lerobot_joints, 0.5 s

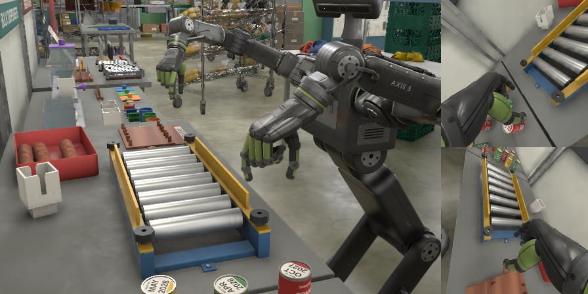R joints 121 60 -104 94 121 -69 -23, 485 -250 1145, -2 -1 -100, 57 82 -2, 40, tips 15 9 124, 15 84 125, 6 44 74, -10 40 66, -21 39 60. L joints 141 77 -122 86 100 -71 -2, 483 481 1150, 1 0 -100, -99 15 -1, 40, tips 16 -9 125, 15 -84 125, 7 -43 74, -10 -40 66, -22 -39 60. Torso joints 428. Base. Camera 803 1180 1457, -29 -90 -32, -95 31 0
{"right_j1.pos": 121.3, "right_j2.pos": 60.2, "right_j3.pos": -103.7, "right_j4.pos": 93.6, "right_j5.pos": 120.6, "right_j6.pos": -69.4, "right_j7.pos": -22.9, "right_grip.pos": 42, "right_thumb_x.pos": 15.2, "right_thumb_y.pos": 9.0, "right_thumb_z.pos": 124.4, "right_index_x.pos": 14.9, "right_index_y.pos": 84.1, "right_index_z.pos": 125.0, "right_middle_x.pos": 6.3, "right_middle_y.pos": 43.7, "right_middle_z.pos": 74.5, "right_ring_x.pos": -9.6, "right_ring_y.pos": 40.2, "right_ring_z.pos": 65.8, "right_little_x.pos": -21.3, "right_little_y.pos": 39.0, "right_little_z.pos": 59.5, "left_j1.pos": 141.3, "left_j2.pos": 77.4, "left_j3.pos": -121.9, "left_j4.pos": 85.9, "left_j5.pos": 100.2, "left_j6.pos": -71.3, "left_j7.pos": -1.9, "left_grip.pos": 42, "left_thumb_x.pos": 15.6, "left_thumb_y.pos": -8.6, "left_thumb_z.pos": 124.6, "left_index_x.pos": 14.9, "left_index_y.pos": -84.4, "left_index_z.pos": 125.5, "left_middle_x.pos": 6.5, "left_middle_y.pos": -43.4, "left_middle_z.pos": 74.3, "left_ring_x.pos": -9.9, "left_ring_y.pos": -40.2, "left_ring_z.pos": 66.0, "left_little_x.pos": -21.5, "left_little_y.pos": -38.8, "left_little_z.pos": 60.0, "t1.pos": 427.5, "forward.pos": 0.0, "left.pos": 0.0, "turn_left.pos": 0.0}

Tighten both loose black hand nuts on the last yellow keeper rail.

{"done": true}
